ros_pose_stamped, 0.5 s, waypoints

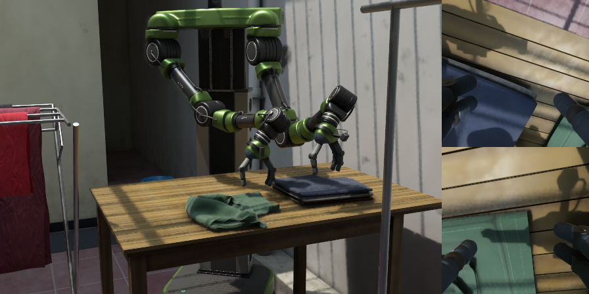R 441 259 865, 3 -4 -100, -53 85 -5, 76, tips 0 -47 145, 12 46 147, -12 46 147. L 518 506 944, 0 0 -100, 75 -66 0, 76, tips 0 47 145, 12 -46 147, -12 -46 147. Base. Camera 2207 588 1328, -95 -25 -18, -25 97 -1
right_pose: {position: {x: 0.4413, y: 0.2588, z: 0.8653}, orientation: {x: -0.276, y: 0.961, z: -0.023, w: 0.010}}
right_gripper: {position: 0.0763}
right_thumb: {thumb_x: 0.0000, thumb_y: -0.0475, thumb_z: 0.1453}
right_index: {index_x: 0.0115, index_y: 0.0458, index_z: 0.1468}
right_middle: {middle_x: -0.0115, middle_y: 0.0461, middle_z: 0.1469}
left_pose: {position: {x: 0.5183, y: 0.5057, z: 0.9439}, orientation: {x: -0.910, y: -0.415, z: 0.000, w: 0.001}}
left_gripper: {position: 0.0761}
left_thumb: {thumb_x: 0.0000, thumb_y: 0.0473, thumb_z: 0.1453}
left_index: {index_x: 0.0115, index_y: -0.0461, index_z: 0.1466}
left_middle: {middle_x: -0.0115, middle_y: -0.0457, middle_z: 0.1466}
base: {forward: 0.0000, left: 0.0000, turn_left: 0.000}

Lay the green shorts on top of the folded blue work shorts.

right_pose: {position: {x: 0.4433, y: 0.2609, z: 0.8181}, orientation: {x: -0.290, y: 0.957, z: -0.030, w: 0.008}}
right_gripper: {position: 0.0764}
right_thumb: {thumb_x: 0.0000, thumb_y: -0.0477, thumb_z: 0.1452}
right_index: {index_x: 0.0115, index_y: 0.0461, index_z: 0.1468}
right_middle: {middle_x: -0.0115, middle_y: 0.0465, middle_z: 0.1469}
left_pose: {position: {x: 0.5180, y: 0.5060, z: 0.9442}, orientation: {x: -0.910, y: -0.415, z: 0.000, w: 0.001}}
left_gripper: {position: 0.0762}
left_thumb: {thumb_x: 0.0000, thumb_y: 0.0476, thumb_z: 0.1453}
left_index: {index_x: 0.0115, index_y: -0.0464, index_z: 0.1466}
left_middle: {middle_x: -0.0115, middle_y: -0.0461, middle_z: 0.1466}
